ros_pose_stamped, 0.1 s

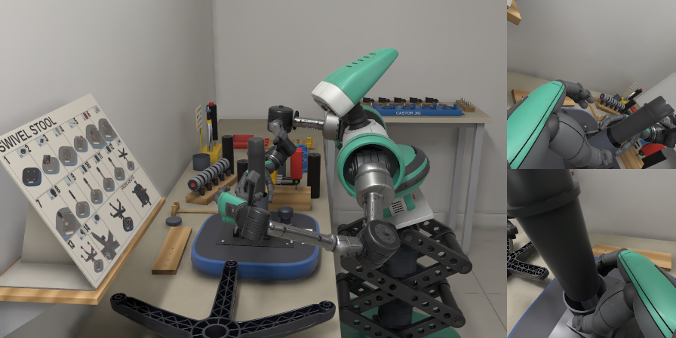R 444 231 175, -12 73 -67, 99 17 1, 60, tips 15 6 125, 24 81 125, 6 82 125, -10 43 56, -22 41 51. L 460 414 262, -24 -96 -14, -97 24 0, 76, tips 15 -1 125, 23 -92 125, 7 -92 125, -10 -40 66, -21 -39 60. Base. Camera 291 1719 777, 10 -94 -32, -99 -10 -2
right_pose: {position: {x: 0.4436, y: 0.2314, z: 0.1749}, orientation: {x: -0.587, y: -0.701, z: -0.265, w: 0.306}}
right_gripper: {position: 0.0602}
right_thumb: {thumb_x: 0.0154, thumb_y: 0.0062, thumb_z: 0.1247}
right_index: {index_x: 0.0241, index_y: 0.0814, index_z: 0.1254}
right_middle: {middle_x: 0.0060, middle_y: 0.0816, middle_z: 0.1251}
right_ring: {ring_x: -0.0099, ring_y: 0.0428, ring_z: 0.0561}
right_little: {little_x: -0.0218, little_y: 0.0415, little_z: 0.0507}
left_pose: {position: {x: 0.4596, y: 0.4141, z: 0.2618}, orientation: {x: 0.466, y: -0.594, z: 0.405, w: 0.516}}
left_gripper: {position: 0.0760}
left_thumb: {thumb_x: 0.0154, thumb_y: -0.0012, thumb_z: 0.1245}
left_index: {index_x: 0.0233, index_y: -0.0925, index_z: 0.1250}
left_middle: {middle_x: 0.0065, middle_y: -0.0918, middle_z: 0.1253}
left_ring: {ring_x: -0.0096, ring_y: -0.0401, ring_z: 0.0656}
left_little: {little_x: -0.0214, little_y: -0.0390, little_z: 0.0596}
base: {forward: 0.0000, left: 0.0000, turn_left: 0.000}

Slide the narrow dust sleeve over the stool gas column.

right_pose: {position: {x: 0.4435, y: 0.2314, z: 0.1745}, orientation: {x: -0.587, y: -0.702, z: -0.265, w: 0.306}}
right_gripper: {position: 0.0661}
right_thumb: {thumb_x: 0.0156, thumb_y: 0.0028, thumb_z: 0.1248}
right_index: {index_x: 0.0243, index_y: 0.0845, index_z: 0.1256}
right_middle: {middle_x: 0.0060, middle_y: 0.0847, middle_z: 0.1254}
right_ring: {ring_x: -0.0100, ring_y: 0.0426, ring_z: 0.0560}
right_little: {little_x: -0.0214, little_y: 0.0415, little_z: 0.0505}
left_gripper: {position: 0.0755}
left_thumb: {thumb_x: 0.0155, thumb_y: -0.0013, thumb_z: 0.1245}
left_middle: {middle_x: 0.0065, middle_y: -0.0920, middle_z: 0.1253}
left_ring: {ring_x: -0.0096, ring_y: -0.0396, ring_z: 0.0653}
left_little: {little_x: -0.0211, little_y: -0.0391, little_z: 0.0591}
